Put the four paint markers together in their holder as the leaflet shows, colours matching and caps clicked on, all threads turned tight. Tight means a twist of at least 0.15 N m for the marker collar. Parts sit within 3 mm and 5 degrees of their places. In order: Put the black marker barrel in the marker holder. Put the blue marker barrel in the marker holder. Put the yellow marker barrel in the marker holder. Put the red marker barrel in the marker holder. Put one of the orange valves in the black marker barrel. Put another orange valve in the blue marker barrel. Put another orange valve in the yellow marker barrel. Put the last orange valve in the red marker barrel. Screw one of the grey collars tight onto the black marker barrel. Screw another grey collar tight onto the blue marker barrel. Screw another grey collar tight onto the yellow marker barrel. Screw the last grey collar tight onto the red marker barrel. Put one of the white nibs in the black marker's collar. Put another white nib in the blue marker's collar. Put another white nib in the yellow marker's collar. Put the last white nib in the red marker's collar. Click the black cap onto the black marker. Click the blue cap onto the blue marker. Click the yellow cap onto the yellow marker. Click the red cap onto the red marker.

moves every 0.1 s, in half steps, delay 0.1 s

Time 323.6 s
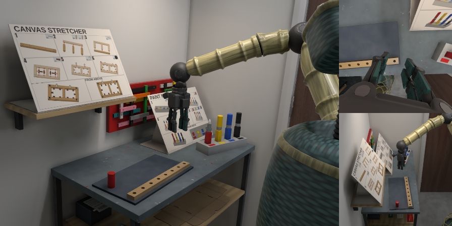C515 R508601564501600500584499555043e618502541

R424516421e428494477
R423514421499498503500e427496476
R423514423e427498474
R424514421e425500470
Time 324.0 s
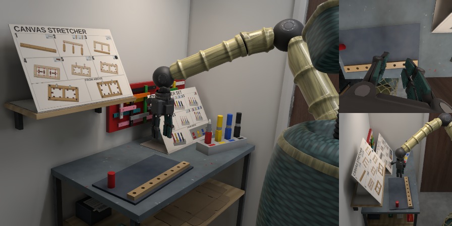C515 R491605548500600500583500555043e601501536

R424516421e424504468
R424514421500498500500e424506466
R425516423e424508466
R424516421e425510464
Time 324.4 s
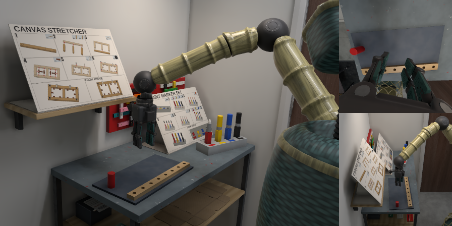C515 R474608531501600500583499556043e583502528

R425516423e426514461
R425516423501498502500e428516460
R429520427e430518462
R437526435e436522466
